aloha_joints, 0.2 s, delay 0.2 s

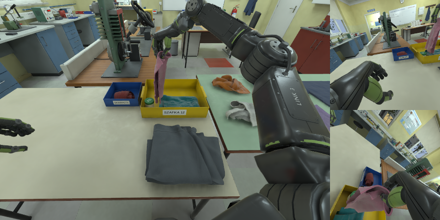R joints 110 38 -92 49 120 -66 -39, 661 -259 320, 19 8 -98, 66 73 19, 3, tips 15 40 123, 21 58 126, 4 57 125, -13 52 122, -28 54 109. L joints 59 79 -48 117 87 -47 37, 478 258 209, 13 -48 -87, -97 11 -20, 42, tips 15 -18 125, 21 -75 126, 4 -75 125, -13 -76 122, -28 -78 109. Torso joints 335. Base. Head -24 42. Camera 99 -33 531, 68 -30 -67, -41 -91 0
[1.029, 1.386, -0.840, 2.050, 1.525, -0.823, 0.647, 0.44, 0.015, -0.018, 0.125, 0.021, -0.075, 0.126, 0.004, -0.075, 0.125, -0.013, -0.076, 0.122, -0.028, -0.078, 0.109, 1.913, 0.663, -1.597, 0.858, 2.086, -1.154, -0.675, 0.03, 0.015, 0.040, 0.123, 0.021, 0.058, 0.126, 0.004, 0.057, 0.125, -0.013, 0.052, 0.122, -0.028, 0.054, 0.109, 0.335, 0.000, 0.000, 0.000, -0.417, 0.732]

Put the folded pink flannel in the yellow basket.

[1.029, 1.386, -0.839, 2.050, 1.525, -0.823, 0.647, 0.44, 0.015, -0.018, 0.125, 0.021, -0.075, 0.126, 0.004, -0.075, 0.125, -0.013, -0.076, 0.122, -0.028, -0.078, 0.109, 1.900, 0.668, -1.599, 0.869, 2.074, -1.140, -0.667, 0.00, 0.017, 0.055, 0.117, 0.020, 0.048, 0.122, 0.004, 0.054, 0.124, -0.013, 0.052, 0.122, -0.028, 0.054, 0.109, 0.335, 0.000, 0.000, 0.000, -0.417, 0.732]
